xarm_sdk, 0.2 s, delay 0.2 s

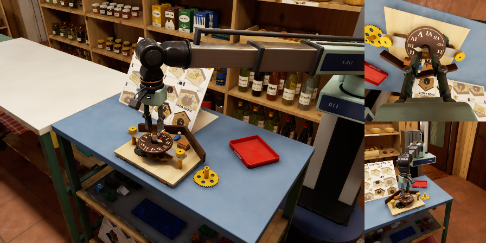R 758 -460 139, 0 0 -100, 25 -97 0, 28. Base. Camera 1303 66 621, -67 -52 -53, -61 79 0
arm.set_servo_cartesian([757.9, -459.9, 138.9, -179.8, 0.1, 14.6])
arm.set_gripper_position(248)
base.move(0.0, 0.0, 0.0)

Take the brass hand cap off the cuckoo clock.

arm.set_servo_cartesian([757.9, -459.9, 125.9, -179.8, 0.1, 14.6])
